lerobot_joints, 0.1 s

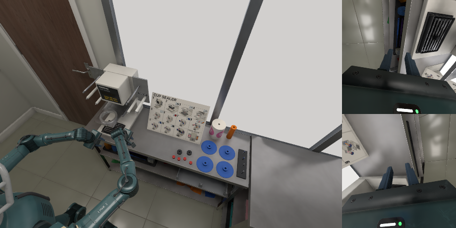R joints 86 20 -91 68 72 -72 -39, 636 -99 84, 36 2 -93, -93 0 -36, 32. L joints 70 23 -71 92 54 -90 -30, 548 70 83, 36 -4 -93, 93 -4 36, 32. Torso joints 342. Base. Camera 196 -567 1077, 60 24 -76, 41 -91 3
{"right_j1.pos": 86.1, "right_j2.pos": 19.7, "right_j3.pos": -91.0, "right_j4.pos": 68.3, "right_j5.pos": 71.7, "right_j6.pos": -71.8, "right_j7.pos": -38.6, "right_grip.pos": 29, "left_j1.pos": 70.1, "left_j2.pos": 23.5, "left_j3.pos": -70.7, "left_j4.pos": 92.5, "left_j5.pos": 53.9, "left_j6.pos": -89.8, "left_j7.pos": -30.4, "left_grip.pos": 29, "t1.pos": 342.3, "forward.pos": 0.0, "left.pos": 0.0, "turn_left.pos": 0.0}

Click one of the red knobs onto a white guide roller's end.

{"right_j1.pos": 84.8, "right_j2.pos": 17.0, "right_j3.pos": -89.8, "right_j4.pos": 61.5, "right_j5.pos": 78.3, "right_j6.pos": -77.8, "right_j7.pos": -44.0, "right_grip.pos": 29, "left_j1.pos": 71.0, "left_j2.pos": 15.1, "left_j3.pos": -70.7, "left_j4.pos": 80.0, "left_j5.pos": 59.7, "left_j6.pos": -93.1, "left_j7.pos": -33.3, "left_grip.pos": 29, "t1.pos": 342.3, "forward.pos": 0.1, "left.pos": 0.0, "turn_left.pos": 0.0}
